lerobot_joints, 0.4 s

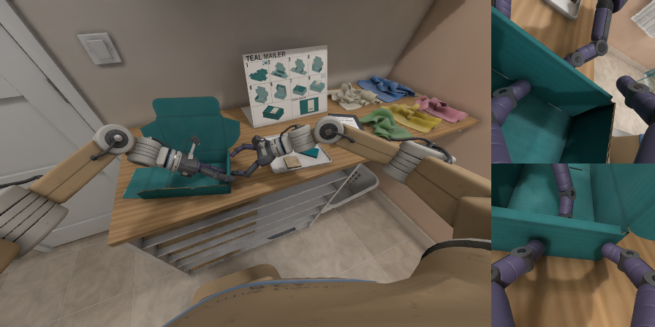R joints 55 42 -59 96 -44 5 134, 471 -92 48, 28 82 -51, 96 -22 18, 58, tips 0 -37 146, 0 37 147. L joints 68 10 -62 58 -67 22 159, 425 -52 54, -19 -85 -49, -80 -15 58, 87, tips 0 52 147, 0 -52 147. Torso joints 465. Base. Camera 100 -23 481, 63 -18 -76, -28 -96 0
{"right_j1.pos": 54.6, "right_j2.pos": 42.4, "right_j3.pos": -59.2, "right_j4.pos": 96.0, "right_j5.pos": -44.2, "right_j6.pos": 4.8, "right_j7.pos": 133.9, "right_grip.pos": 46, "right_thumb_x.pos": 0.0, "right_thumb_y.pos": -37.4, "right_thumb_z.pos": 145.9, "right_index_x.pos": 0.0, "right_index_y.pos": 36.8, "right_index_z.pos": 146.9, "left_j1.pos": 67.6, "left_j2.pos": 10.0, "left_j3.pos": -62.3, "left_j4.pos": 57.9, "left_j5.pos": -67.3, "left_j6.pos": 21.5, "left_j7.pos": 159.3, "left_grip.pos": 69, "left_thumb_x.pos": 0.0, "left_thumb_y.pos": 52.1, "left_thumb_z.pos": 146.5, "left_index_x.pos": 0.0, "left_index_y.pos": -51.8, "left_index_z.pos": 146.9, "t1.pos": 465.3, "forward.pos": 0.0, "left.pos": 0.0, "turn_left.pos": 0.0}

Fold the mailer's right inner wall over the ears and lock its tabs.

{"right_j1.pos": 63.1, "right_j2.pos": 35.7, "right_j3.pos": -64.4, "right_j4.pos": 79.4, "right_j5.pos": -52.3, "right_j6.pos": 20.2, "right_j7.pos": 122.2, "right_grip.pos": 45, "right_thumb_x.pos": 0.0, "right_thumb_y.pos": -37.5, "right_thumb_z.pos": 145.9, "right_index_x.pos": 0.0, "right_index_y.pos": 36.5, "right_index_z.pos": 145.9, "left_j1.pos": 59.4, "left_j2.pos": 15.4, "left_j3.pos": -55.9, "left_j4.pos": 69.5, "left_j5.pos": -63.0, "left_j6.pos": 16.0, "left_j7.pos": 162.7, "left_grip.pos": 67, "left_thumb_x.pos": 0.0, "left_thumb_y.pos": 52.0, "left_thumb_z.pos": 146.5, "left_index_x.pos": 0.0, "left_index_y.pos": -49.7, "left_index_z.pos": 146.4, "t1.pos": 465.3, "forward.pos": 0.0, "left.pos": 0.0, "turn_left.pos": 0.0}
